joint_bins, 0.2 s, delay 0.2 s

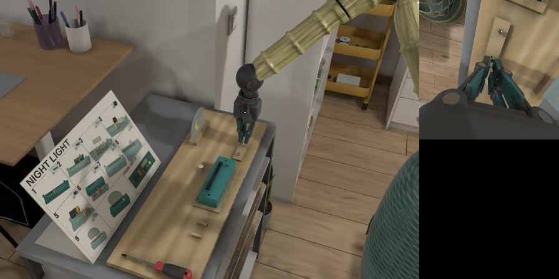R joints 146 22 25 113 -42 -49 120, 679 -163 66, 0 0 -100, 98 20 0, 8. Torso joints 517. Camera 174 845 1026, 41 -63 -66, -84 -54 0

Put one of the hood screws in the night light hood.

130 122 136 124 135 122 131 0 128
